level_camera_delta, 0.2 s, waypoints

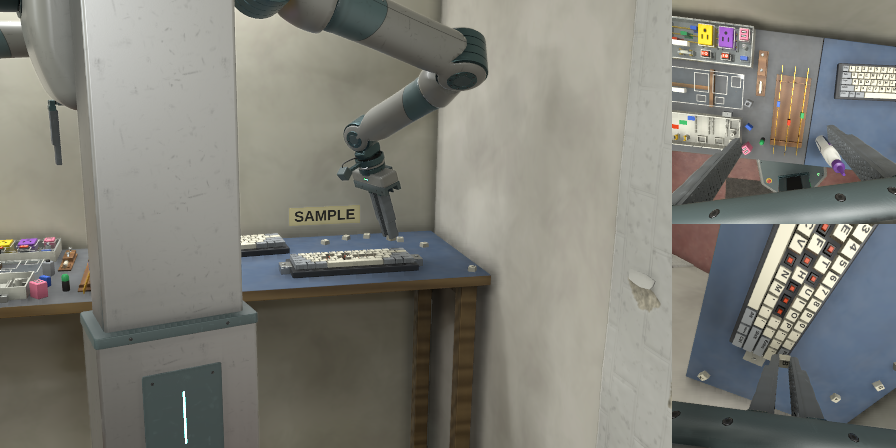R 131 460 1810, 27 95 17, -53 0 85, 15. L -547 261 1703, 0 100 0, 89 0 46, 128. Base. Camera 1334, 0 24 97, 100 0 0

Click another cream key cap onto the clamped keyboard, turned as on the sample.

R404511428500535500494 L500500500500500500500 B500500500
